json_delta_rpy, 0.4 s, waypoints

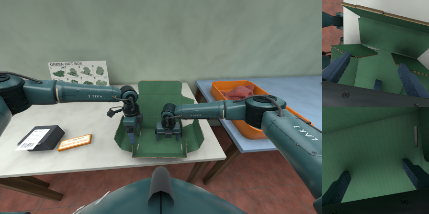R 444 -36 15, 1 0 -100, 0 -100 0, 98. L 424 127 97, -15 0 -99, 99 -1 -15, 90. Base. Head 0 41. Camera 110 0 541, 75 0 -66, 0 -100 0

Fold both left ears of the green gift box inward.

{"right": {"position": {"x": -1.4, "y": -1.3, "z": -13.8}, "rotation": {"roll": -0.1, "pitch": 0.4, "yaw": 0.2}}, "left": {"position": {"x": 16.4, "y": 0.9, "z": -15.6}, "rotation": {"roll": -0.1, "pitch": -1.0, "yaw": 0.0}, "grip": 0.55}, "base": {"forward": -0.1, "left": 0.0, "turn_left": 0.0}}
